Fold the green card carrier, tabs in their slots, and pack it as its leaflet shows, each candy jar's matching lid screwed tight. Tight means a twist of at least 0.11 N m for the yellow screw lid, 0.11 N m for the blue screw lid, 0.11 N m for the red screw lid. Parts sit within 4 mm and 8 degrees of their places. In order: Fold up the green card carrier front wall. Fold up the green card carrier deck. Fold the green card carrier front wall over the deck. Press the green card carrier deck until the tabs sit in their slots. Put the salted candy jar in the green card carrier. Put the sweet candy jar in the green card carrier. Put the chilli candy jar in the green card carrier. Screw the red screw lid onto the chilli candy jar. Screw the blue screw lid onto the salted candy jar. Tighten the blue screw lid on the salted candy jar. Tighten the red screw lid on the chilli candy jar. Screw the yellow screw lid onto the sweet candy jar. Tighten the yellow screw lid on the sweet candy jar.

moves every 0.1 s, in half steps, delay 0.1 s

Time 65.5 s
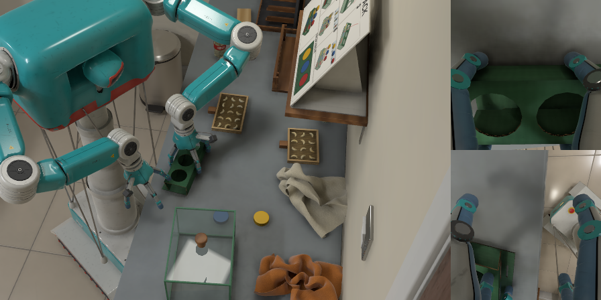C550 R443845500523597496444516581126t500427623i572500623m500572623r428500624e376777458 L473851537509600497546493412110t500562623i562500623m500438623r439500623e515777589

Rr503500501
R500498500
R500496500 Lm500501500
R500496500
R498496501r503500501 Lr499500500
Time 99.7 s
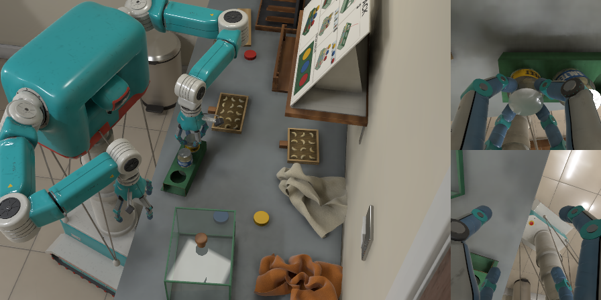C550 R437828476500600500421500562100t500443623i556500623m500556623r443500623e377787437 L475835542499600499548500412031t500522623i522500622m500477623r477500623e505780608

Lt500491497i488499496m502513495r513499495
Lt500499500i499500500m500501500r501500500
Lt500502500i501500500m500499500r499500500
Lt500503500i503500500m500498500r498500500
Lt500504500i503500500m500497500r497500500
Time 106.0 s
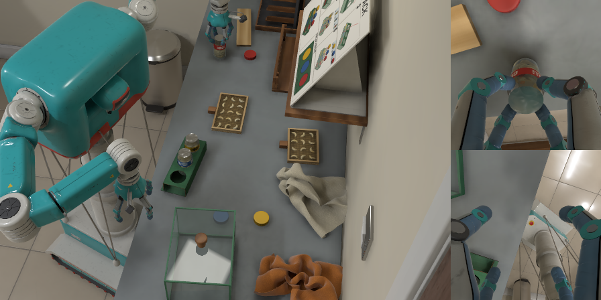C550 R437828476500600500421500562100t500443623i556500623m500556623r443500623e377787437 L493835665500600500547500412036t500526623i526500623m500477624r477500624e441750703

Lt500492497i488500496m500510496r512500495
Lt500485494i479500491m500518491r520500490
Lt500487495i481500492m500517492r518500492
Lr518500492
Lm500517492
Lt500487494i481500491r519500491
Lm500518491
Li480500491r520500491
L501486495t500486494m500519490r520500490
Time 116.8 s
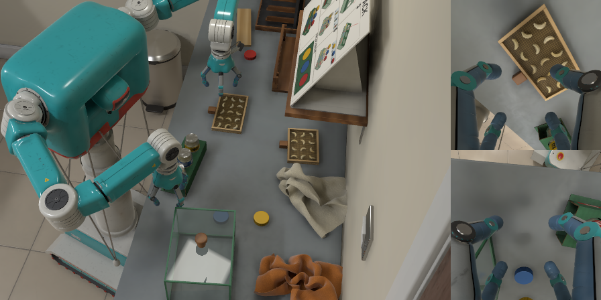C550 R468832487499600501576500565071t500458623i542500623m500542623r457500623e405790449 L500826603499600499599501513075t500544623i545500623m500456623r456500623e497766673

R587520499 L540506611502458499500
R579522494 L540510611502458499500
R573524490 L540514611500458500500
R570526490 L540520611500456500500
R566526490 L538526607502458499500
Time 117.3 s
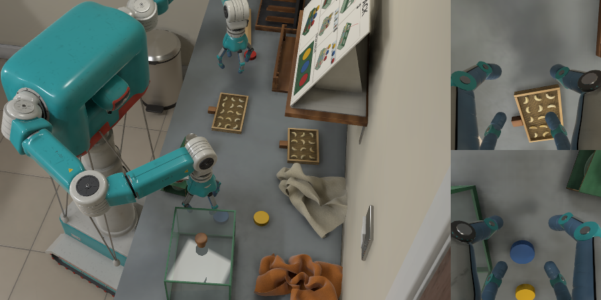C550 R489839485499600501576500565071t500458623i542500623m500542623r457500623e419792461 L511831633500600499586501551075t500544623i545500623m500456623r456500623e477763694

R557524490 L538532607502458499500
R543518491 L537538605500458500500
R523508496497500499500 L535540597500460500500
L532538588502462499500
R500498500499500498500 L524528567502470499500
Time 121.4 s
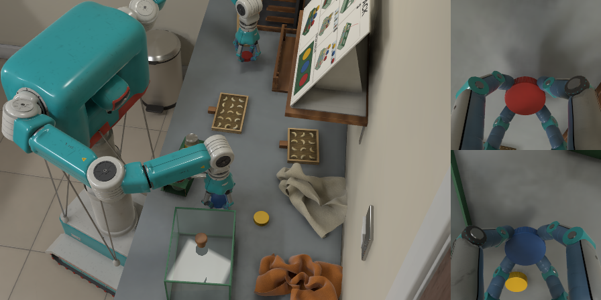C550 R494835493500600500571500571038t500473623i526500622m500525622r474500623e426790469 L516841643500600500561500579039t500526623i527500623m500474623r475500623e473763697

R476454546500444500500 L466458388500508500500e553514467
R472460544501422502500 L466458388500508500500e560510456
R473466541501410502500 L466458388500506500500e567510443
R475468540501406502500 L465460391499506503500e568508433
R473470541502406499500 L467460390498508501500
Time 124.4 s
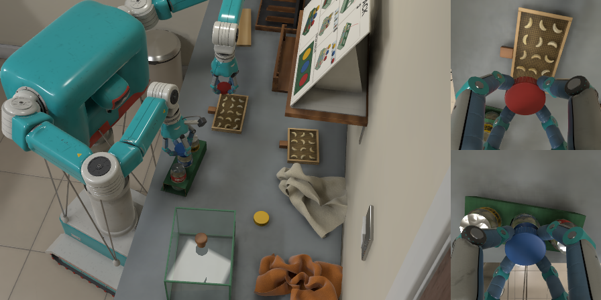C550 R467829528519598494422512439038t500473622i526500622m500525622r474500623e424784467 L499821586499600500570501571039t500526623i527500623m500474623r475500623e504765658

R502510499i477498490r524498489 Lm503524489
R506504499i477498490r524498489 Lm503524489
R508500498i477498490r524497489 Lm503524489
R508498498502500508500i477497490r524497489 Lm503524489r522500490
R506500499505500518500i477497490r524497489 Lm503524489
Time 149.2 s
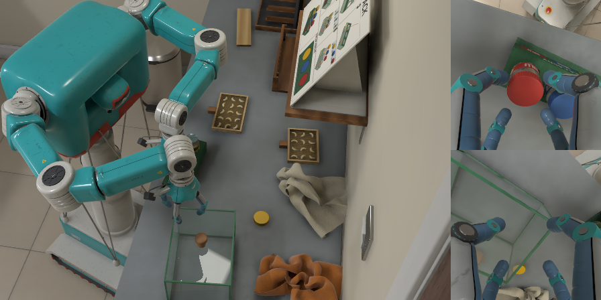C550 R473806459499600500527500596066t500461623i540500623m500540623r460500623e405772449 L465829512500600500413500549056t500535623i535500623m500465623r465500623e489776580

L500496500502394499500
L498498501501394497500
L497498499501394497500
L498498501500394500500
L498498501500394500500
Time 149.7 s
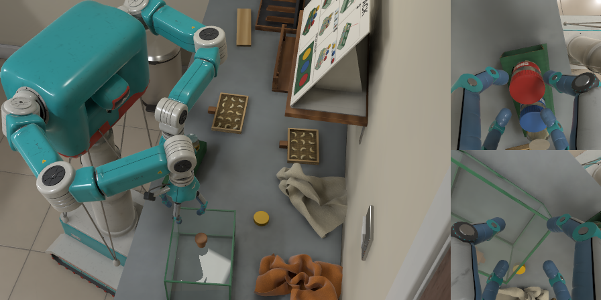C550 R473806459499600500527500596066t500461623i540500623m500540623r460500623e405772449 L465828512500600500411500455056t500535623i535500623m500465623r465500623e488774580

L498496501502394499500
L498496501502394499500
L497498502502392499500
L498498501500394500500e502498503
L498498501499394498500
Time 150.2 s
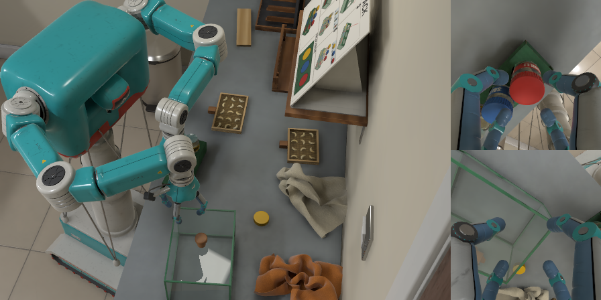C550 R473806459499600500527500596066t500461623i540500623m500540623r460500623e405772449 L465828512499600500498500400056t500535623i535500623m500465623r465500623e488772580

L498498501502394499500
L498496501502394499500
L498496501502394499500
L498496501502394499500
L498498501502394499500
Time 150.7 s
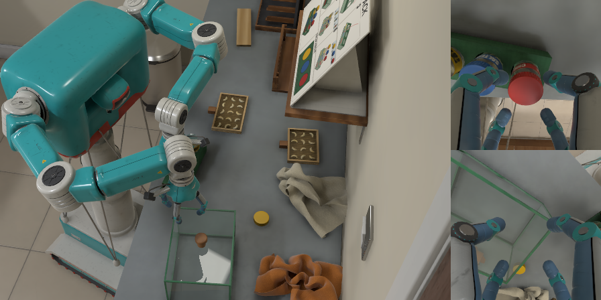C550 R473806459499600500527500596066t500461623i540500623m500540623r460500623e405772449 L465828512500600500582500443056t500535623i535500623m500465623r465500623e488770580

L498498501499394498500e501496502
L498498501499394498500
L498502501502394499500
L500506500502392499500
L498510501500394500500
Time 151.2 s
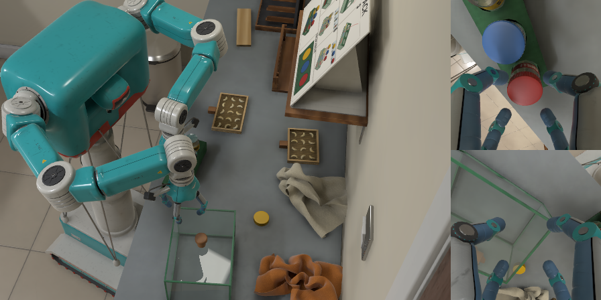C550 R473806459499600500527500596066t500461623i540500623m500540623r460500623e405772449 L465829512500600500593500537056t500535623i535500623m500465623r465500623e487768580

L499512503500402500500
L498506501500438500500
L498500501500476500500
hold
hold
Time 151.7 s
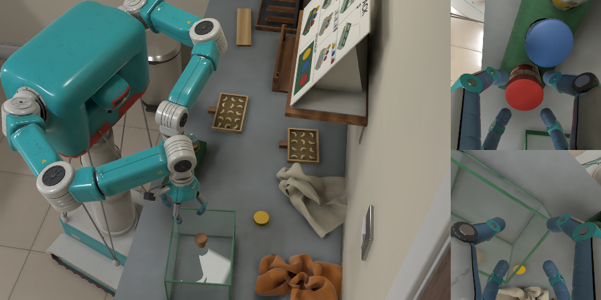C550 R473806459499600500527500596066t500461623i540500623m500540623r460500623e405772449 L465831512500600500565500576056t500535623i535500623m500465623r465500623e487768580

L496498498t500497500i497500500m500503500r504500500
L493500495t500496500i496500500m500504500
Li496500500r505500500
Lt500496500i496500500m500504500r504500500
Lt500496500i496500500m500504500r504500500
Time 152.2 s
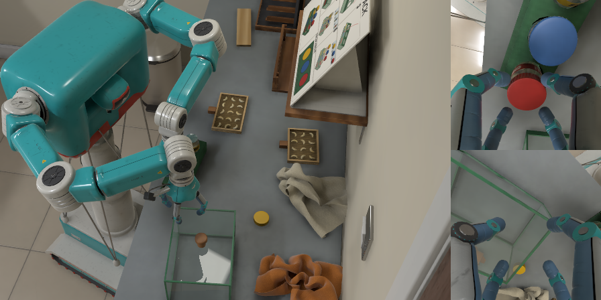C550 R473806459499600500527500596066t500461623i540500623m500540623r460500623e405772449 L464832512500600500565500576049t500531623i531500623m500469623r469500623e486768580

Lt500499500i496500500m500504500r504500500
Lt500502500i496500500m500504500r504500500
Li501500500m500504500r504500500
Lm500504500r499500500
Lm500504500r499500500
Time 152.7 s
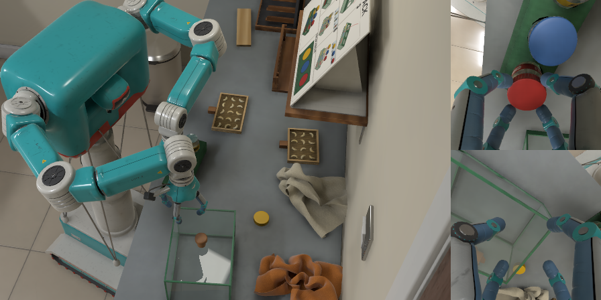C550 R473806459499600500527500596066t500461623i540500623m500540623r460500623e405772449 L464832512500600500565500576044t500532623i530500623m500474623r473500623e486768580

Lm500501500
Lt500491498i487500496m500511496r514500495
Lt500480493i473500488m500525487r528500487
Lt500472486i463500478m500536476r537500476
Lm500534477r535500477
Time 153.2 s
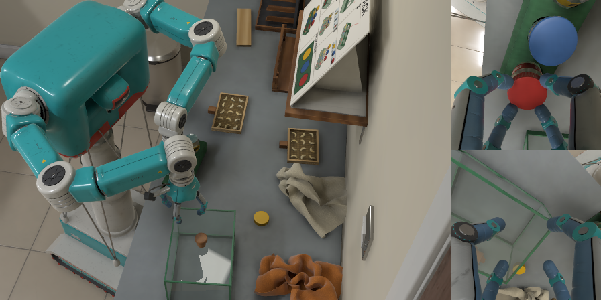C550 R473806459499600500527500596066t500461623i540500623m500540623r460500623e405772449 L464831512500600500565500576018t500522620i522500620m500491616r482500620e486768580

Lt500475487i467500481m500528482r532500480
Lt500483492i471500482m500507498r527500483
Lt500490496i486500493m500500507r516500491
L498496501t500489496i485500492r516500490
Lt500508507i510500509m500480519r490500509
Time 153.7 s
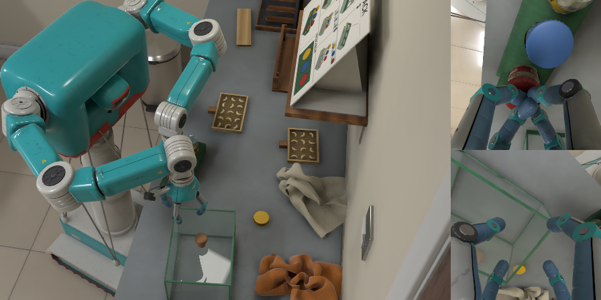C550 R473806459499600500527500596066t500461623i540500623m500540623r460500623e405772449 L464831512500600500565500576000t500512617i505500615m500507605r496500615e486768580

Lt500507506i509500508m500481518r492500508
Lt500505505i506500506m500483516r494500506
Lt500501503i501500503m500490510r500500503
Lt500499502i499500502m500498504r501500502
Lt500502502i505500502m500495502r495500502
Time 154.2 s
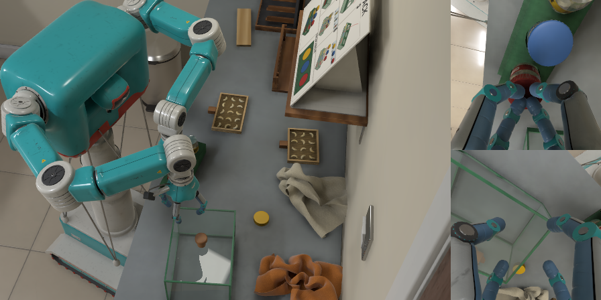C550 R473806460499600500527500596066t500461623i540500623m500540623r460500623e405772449 L464830511500600499565501576008t500515623i511500623m500493623r491500623e486767580

L501500502t500502501i508500501m500488501r490500501
L503490501t500503501i509500501m500486501r488500501
L499486498i508500501m500487501r489500501
L493490495t500501500i502500500m500497500r497500500
L492496493i499500500m500502500r501500500
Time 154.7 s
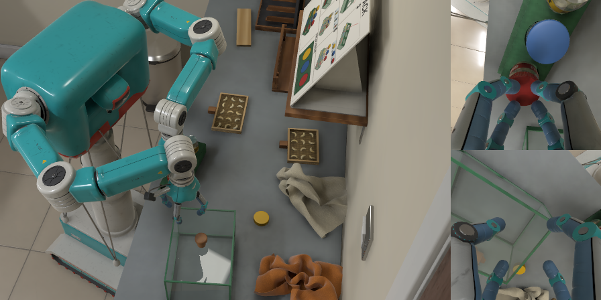C550 R473806460499600500527500596066t500461623i540500623m500540623r460500623e405772449 L463828511500600500565500576024t500517623i519500623m500480623r480500623e486766579

Lt500499500r503500500
Li498500500
hold
hold
L498502501
L497508502
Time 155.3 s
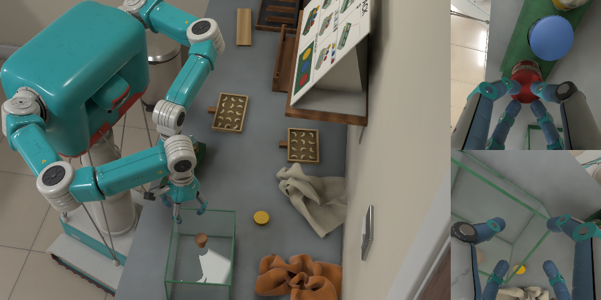C550 R473806459499600500527500596066t500461623i540500623m500540623r460500623e405772449 L463829510500600500565500576020t500516623i517500623m500483623r483500623e485767579

L497512502
L498512501500508500500
L498514501500544500500
L498514501500582500500
L498514501501602502500
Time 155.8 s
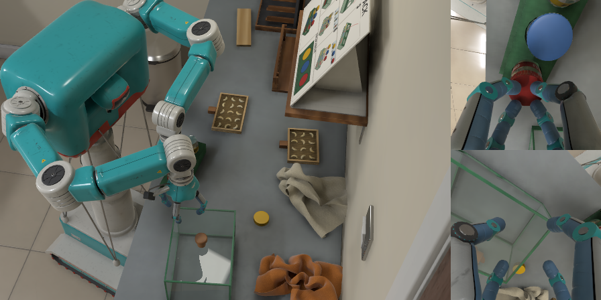C550 R473806460499600500527500596066t500461623i540500623m500540623r460500623e405772449 L463830510500600499580500560020t500516623i517500623m500483623r483500623e485768579

L498514501501608502500t500501500
L499514503500608500500
L501514502500606500500
L503514501500606500500
L502514499500608500500
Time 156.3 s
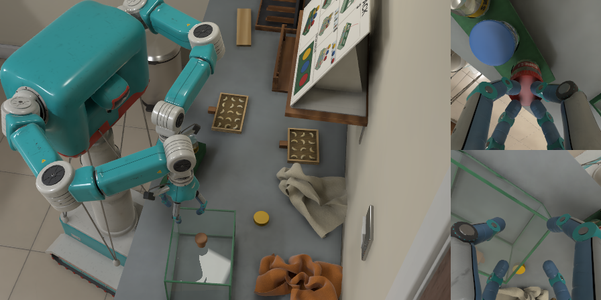C550 R473806460499600500527500596066t500461623i540500623m500540623r460500623e405772449 L463830511500600500591500459020t500517623i517500623m500483623r483500623e486771578

L500514500500608500500
L500514500498608501500
L502514499498608501500
L502514499500608500500
L502514499500606500500i502500501
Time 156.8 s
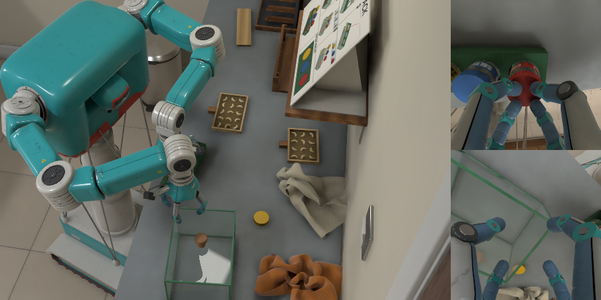C550 R473806460499600500527500596066t500461623i540500623m500540623r460500623e405772449 L463830511500600500526500403019t500516623i515500622m500483622r484500623e486773578

L502514499500608500500
L502514499498608501500t500502501m500500501r498500501
L501516497498608501500
L502516499498608501500i503500502
L499516498498606501500m500499502
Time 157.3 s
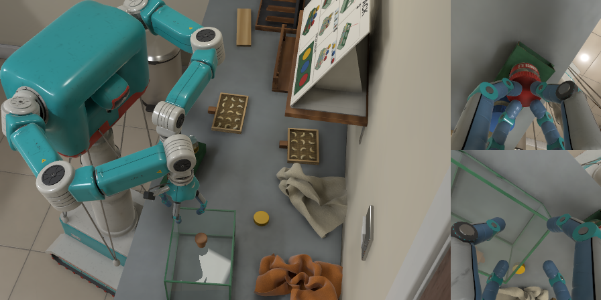C550 R473806460499600500527500596066t500461623i540500623m500540623r460500623e405772449 L463830511500600500434500425019t500516623i516500622m500484622r484500622e487775578

L499516498498606501500
L499516498498608501500i504500502r498500502
L499516498498610501500m500498502
L496516498498608501500t500502502
L496516498499608503500m500497502
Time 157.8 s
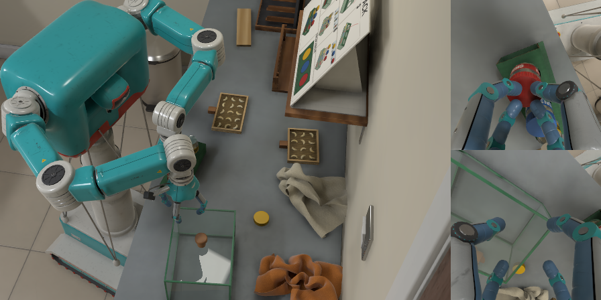C550 R473806460499600500527500596066t500461623i540500623m500540623r460500623e405772449 L463830511500600500401500513019t500516623i516500623m500485623r484500623e487776579

L496516498501602502500i504500502
L496518498500564500500i504500501
L496518498498524501500t500503501
Lm500496501
hold
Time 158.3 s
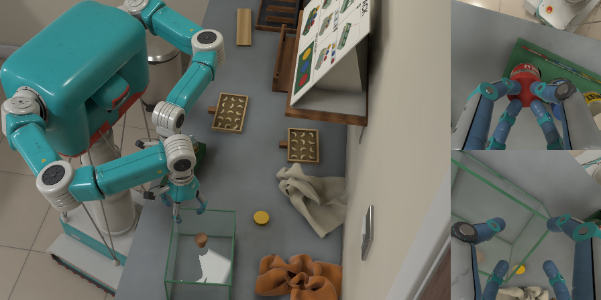C550 R473806460499600500527500596066t500461623i540500623m500540623r460500623e405772449 L463830511500600500424500565018t500516623i517500623m500484623r483500623e487777579

L496518498500506500500
L496518498500536500500r498500502
L496518498499566503500t500504501m500496502
L497518499499580503500
L497518499498584501500
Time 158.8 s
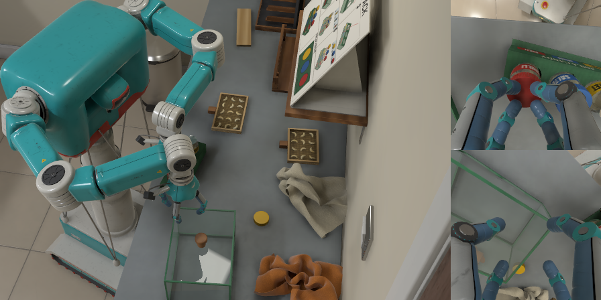C550 R473806460499600500527500596066t500461623i540500623m500540623r460500623e405772449 L463830511500600500448500585020t500517623i517500623m500484623r483500623e487777579

L497518499500586500500
L497518499501580502500
L500518500501552502500
hold
L498518501t500502501i502500501m500495501r496500501
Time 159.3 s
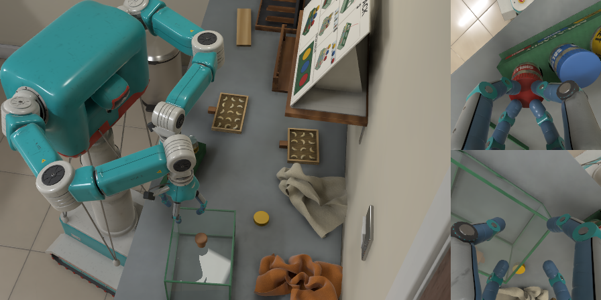C550 R473806460499600500527500596066t500461623i540500623m500540623r460500623e405772449 L463831510500600499506501600020t500518623i517500623m500484623r485500623e487778578

hold
L500516500t500506501i507500501m500490501r490500501
L500502500t500516501i517500501m500480501r480500501
L502490499500498500500t500525500i526500500m500472500r472500500
L502488499500478500500t500524499i526500499m500473499r473500499
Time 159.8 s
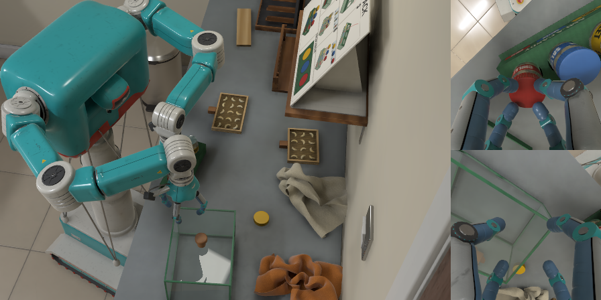C550 R474806459499600500527500596066t500461623i540500623m500540623r460500623e405772449 L463830510500600500504500600059t500536624i534500624m500464623r465500623e487777578

L500490500500456500500t500506499i509500499m500493499r487500499
L498494501500446500500t500496500i498500500m500504500r501500500
L498498501500446500500m500508501r508500501
L498498501500446500500t500496500i495500500
L498498501500446500500m500503500
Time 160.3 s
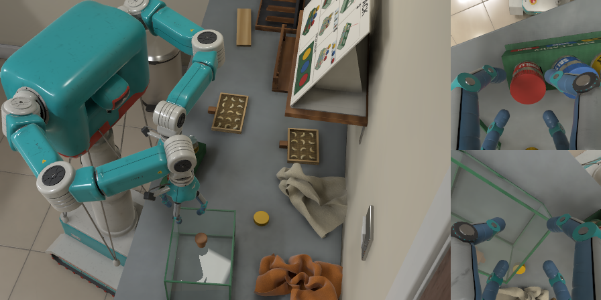C550 R474806459499600500527500596066t500461623i540500623m500540623r460500623e405772449 L463829510500600500461500592059t500536623i537500623m500463623r463500623e487776578

L498498501502444499500t500499500
L498498501502448499500
L498506501500468500500
L498514501
L498518501
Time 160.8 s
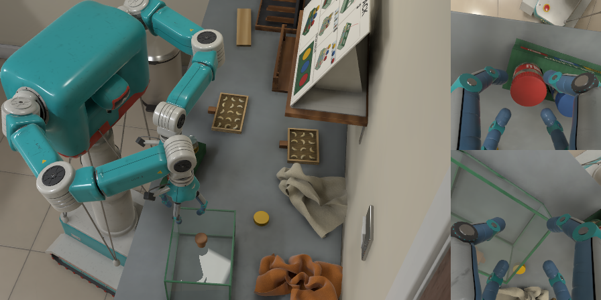C550 R473806459499600500527500596066t500461623i540500623m500540623r460500623e405772449 L463832510499600500431500573057t500535623i536500623m500465623r464500623e487777578

L497516502
L498510501
hold
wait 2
Lt500495500i495500500m500505500r505500500
L499498503
